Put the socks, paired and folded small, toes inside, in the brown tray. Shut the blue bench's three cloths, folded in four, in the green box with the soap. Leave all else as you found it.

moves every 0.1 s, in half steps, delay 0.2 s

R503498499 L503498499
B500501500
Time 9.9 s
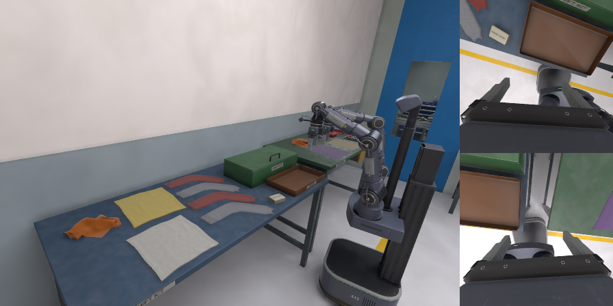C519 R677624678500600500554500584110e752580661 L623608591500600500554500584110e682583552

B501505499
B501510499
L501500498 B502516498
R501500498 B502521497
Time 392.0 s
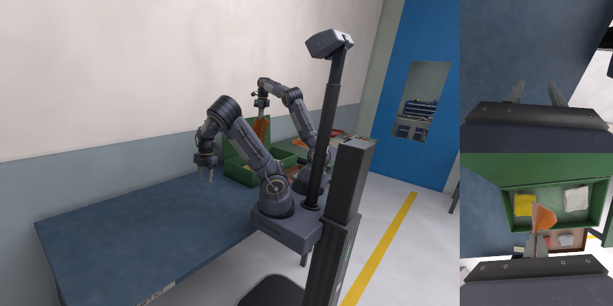C519 R550583649500600500570500571003e580536577 L473635517500600500582500443050e494539450

R475514500
R477522500
R477530498
R479540499
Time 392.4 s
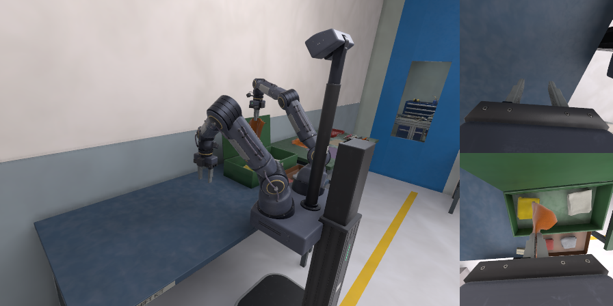C519 R543585649500600500570500571003e576539579 L473635517500600500582500443050e494539450

R482544498
R485546499e478512497
R487546500
R492544499
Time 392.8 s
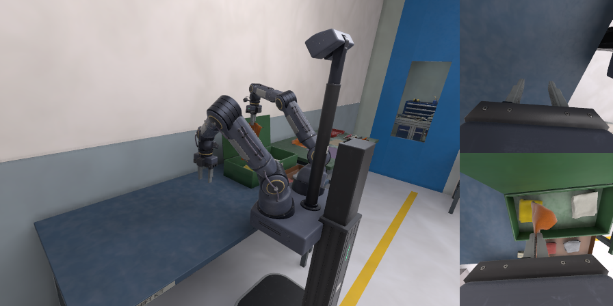C519 R538594649500600500570500571003e573541579 L473635517500600500582500443050e494539450

R498542499
R505538504
R510536508
R518536515
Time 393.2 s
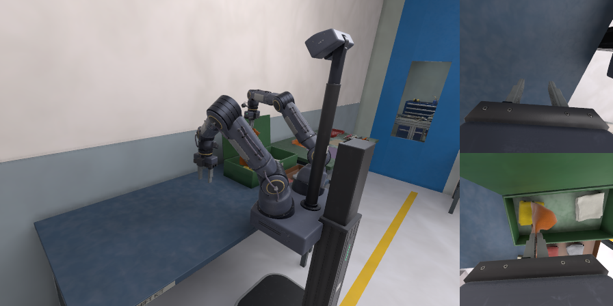C519 R537602649500600500570500571003e570543578 L473635517500600500582500443050e494539450

R522536521
R527534524
R527528524
R529524525
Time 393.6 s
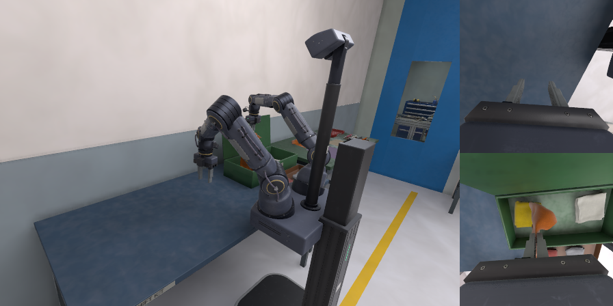C519 R540611653500600500570500571003e570544580 L473635517500600500582500443050e494539450

R527518524
R527514524
R531514528
R531514528
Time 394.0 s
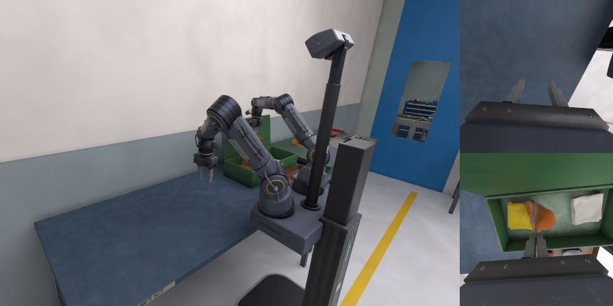C519 R545616658500600500570500571003e571546584 L473635517500600500582500443050e494539450

R532512530
R529512527e501518522
R529516525
R526518524
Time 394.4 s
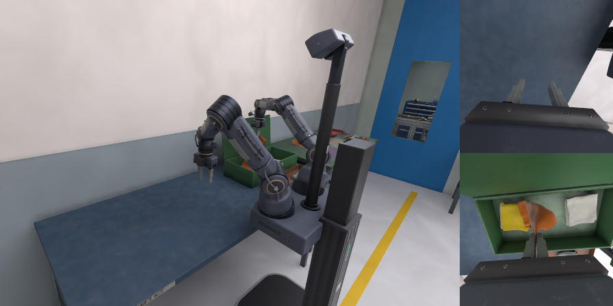C519 R551619664500600500570501571003e573549589 L473635517500600500582500443050e494539450

R526520524
R526524524
R527526524
R527528524
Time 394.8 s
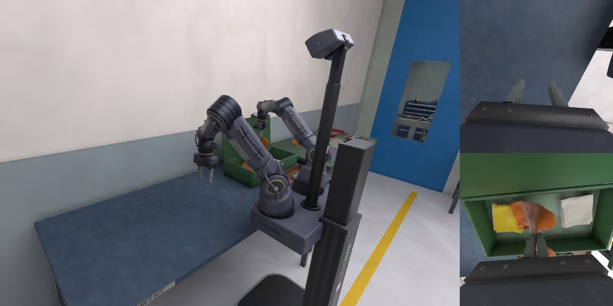C519 R557623669500600500570501571003e574552593 L473635517500600500582500443050e494539450

R527530524
R526530522
R526530522
R526532524
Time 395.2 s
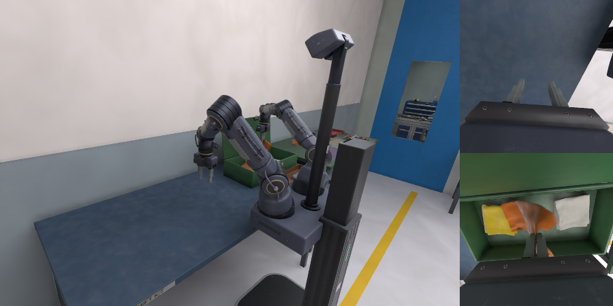C519 R561629674500600500570501571003e576556598 L473635517500600500582500443050e494539450

R526534524
R522532521
R522530521
R521530518
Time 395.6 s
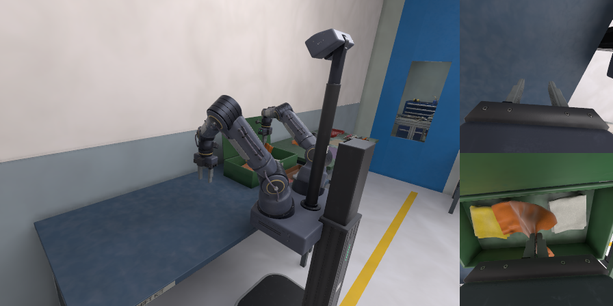C519 R566636679500600500570501571003e578561603 L473635517500600500582500443050e494539450

R520528515
R512518508
hold
hold
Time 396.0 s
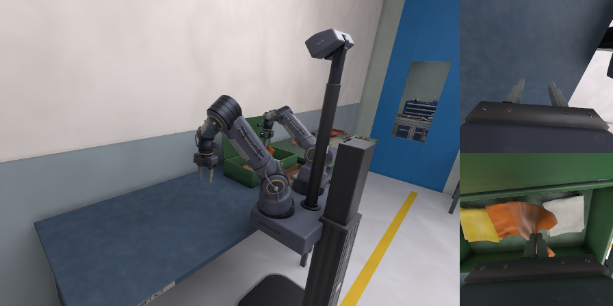C519 R571642683500600500570501571003e580566607 L473635517500600500582500443050e494539450

hold
hold
hold
R501496498
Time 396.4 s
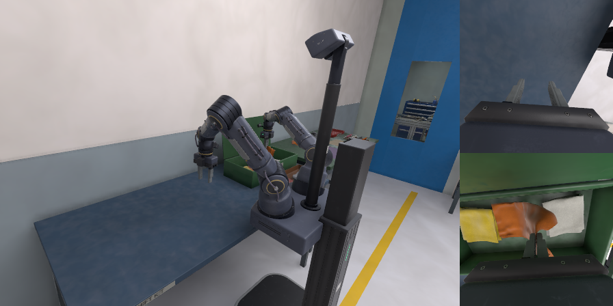C519 R571643684500600500570501571003e580566608 L473635517500600500582500443050e494539450

hold
hold
hold
hold
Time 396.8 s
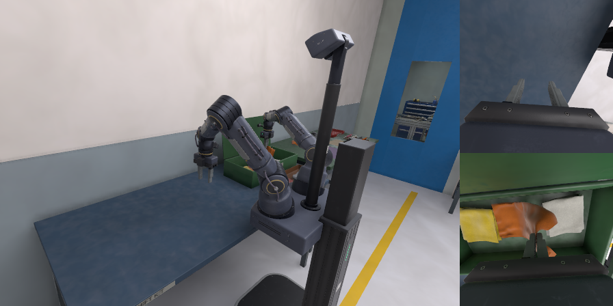C519 R571643684500600500570500571003e580566608 L473635517500600500582500443050e494539450

R507510505
R513520511
R517524512
R513520511
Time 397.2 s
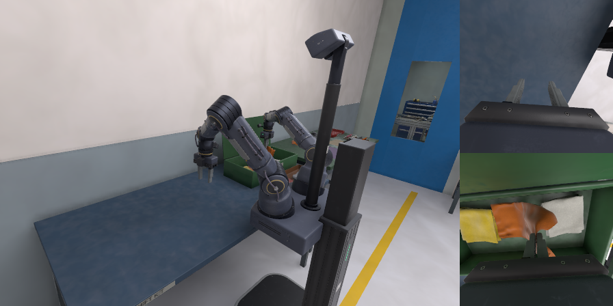C519 R572644684500600500570500571003e580567608 L473635517500600500582500443050e494539450

R510518508
R509514505
R506506502
hold
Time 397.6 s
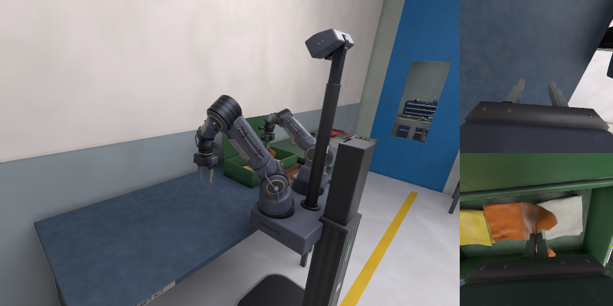C519 R574649687500600500570501571003e582570611 L473635517500600500582500443050e494539450

hold
hold
R506500502
R510502508
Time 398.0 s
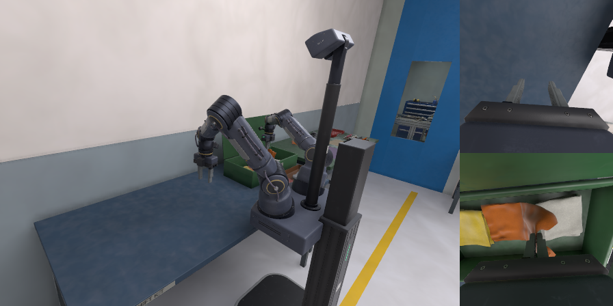C519 R574649687500600500570500571003e582571611 L473635517500600500582500443050e494539450

R513504511
R515504512
R517504512
R521504514
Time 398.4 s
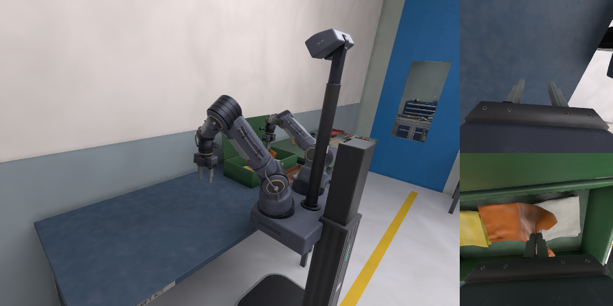C519 R576650689500600500570500571003e583573613 L473635517500600500582500443050e494539450

R520504515
R518504515
R517504512
R515504512
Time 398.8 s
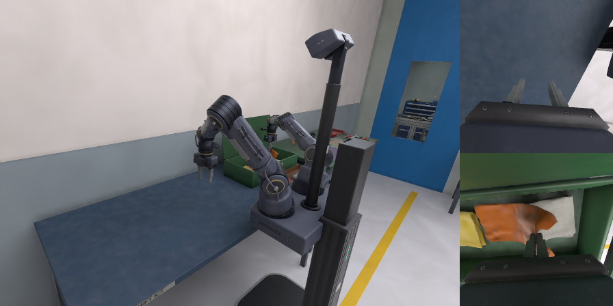C519 R580651692500600500570501571003e586576615 L473635517500600500582500443050e494539450

R512502508
R510502508
hold
hold
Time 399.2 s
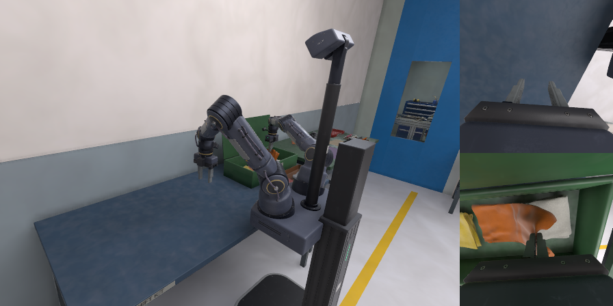C519 R583652695500600500570501571003e589580618 L474635517500600500582500443050e494539450

hold
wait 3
R493494489503500499500
R485492482503500497500e471478481
R478490473504500495500e462472474
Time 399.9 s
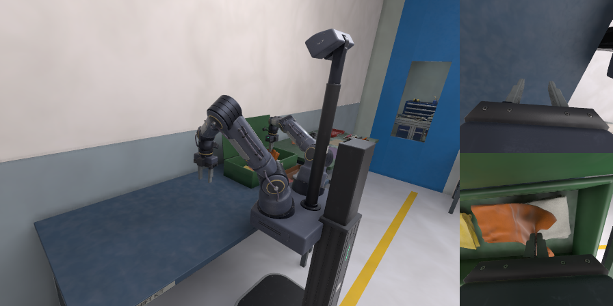C519 R583653695500600500570501571003e590581618 L474635517500600500582500443050e494539450

R476492471504500495500e463470472
R473490469506500496500
R473492469506500494500
R471494467506500494500
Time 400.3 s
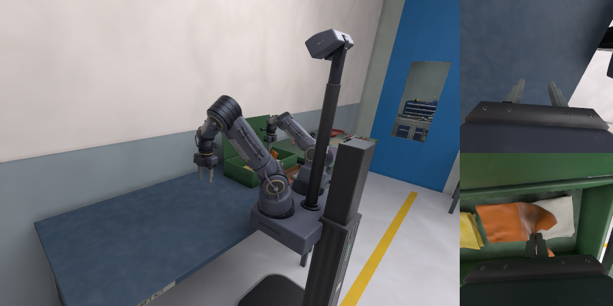C519 R579652691502600502570497571003e583575613 L473635517500600500582500443050e494539450

R471496467506500494500
R473500469507500492500
R472504471507500492500
R473510469510500491500
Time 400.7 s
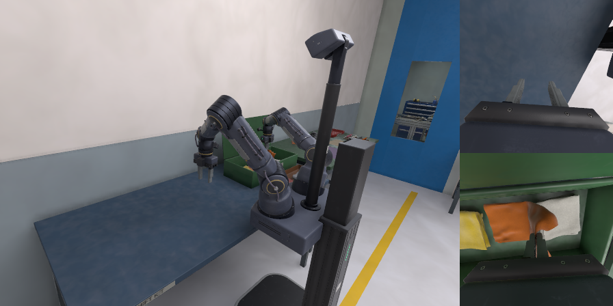C519 R573651685506600507570491571003e576568606 L473635517500600500582500443050e494539450

R473514469510500491500
R473518469510500491500
R475522470510500489500
R476526472512500489500e452514462
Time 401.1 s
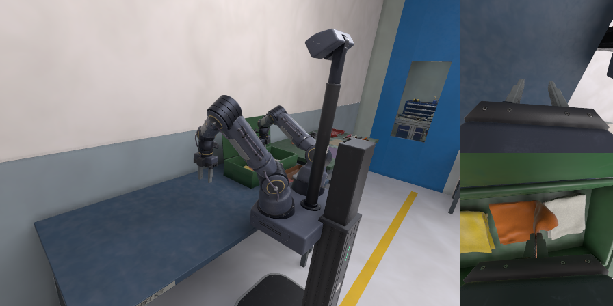C519 R568652680512599512569483570003e568565599 L473635517500600500582500443050e494539450

R476526472512500489500
R477526475510500491500
R481526476510500491500
R484528480509500493500
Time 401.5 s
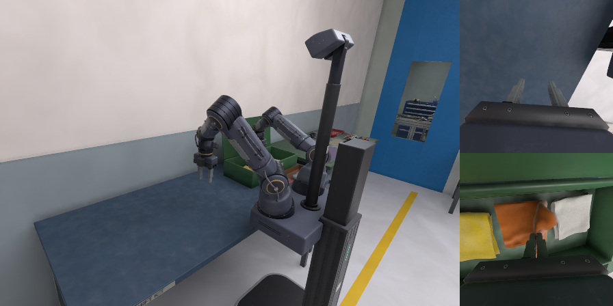C519 R561658673520596520568471568003e559567592 L473635517500600500582500443050e494539450

R484530480509500493500
R483532481507500492500
R483536481508500490500
R485538482510500491500
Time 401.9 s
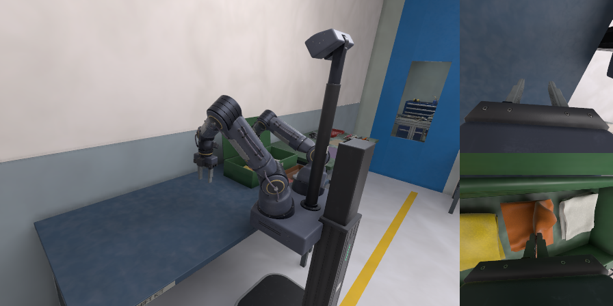C519 R557664669526593526566463566003e552571586 L473635517500600500582500443050e494539450

R487538483509500493500
R488534485506500494500
R491530488506500494500
R493526491506500496500
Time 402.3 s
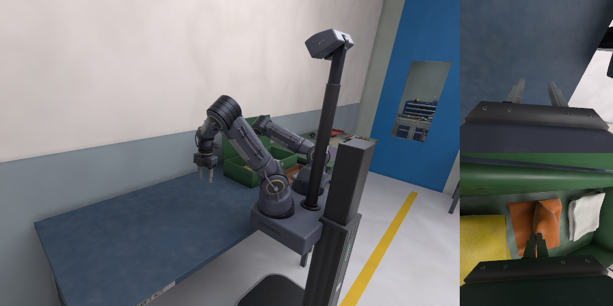C519 R553672665532589532563455563003e545578581 L473635517500600500582500443050e494539450

R496520494503500497500
R499510496
R501504498
hold
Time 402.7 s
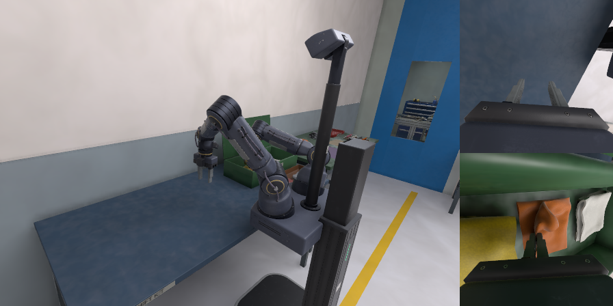C519 R552677664535587535561451562003e542584578 L473635517500600500582500443050e494539450

hold
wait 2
R503498499502500501513
hold
hold
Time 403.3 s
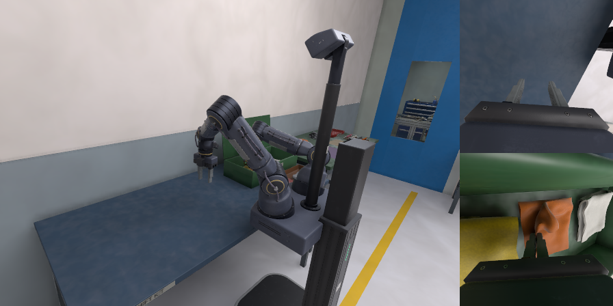C519 R551678663535587535561450562003e542584578 L473635517500600500582500443050e494539450

hold
hold
hold
R503500499497500501500
